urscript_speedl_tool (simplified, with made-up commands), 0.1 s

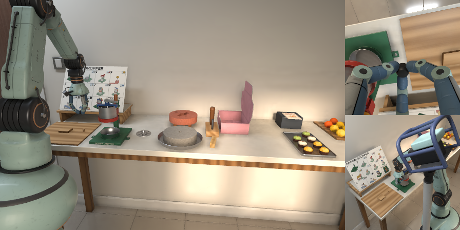R -469 361 1108, 0 100 1, -69 0 72, 14, tips 0 -14 146, 13 8 146, -14 7 146. Base. Camera 525, 0 33 95, 100 0 0

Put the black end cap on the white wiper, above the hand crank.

speedl(in_tool([-0.145, -0.090, -0.161, 0.00, 0.00, 0.00]), a=5)
rq_move(255)
set_thumb([0.000, 0.000, 0.000])
set_index([0.000, 0.000, 0.000])
set_middle([0.000, 0.000, 0.000])
set_base([0.000, 0.000, 0.00])
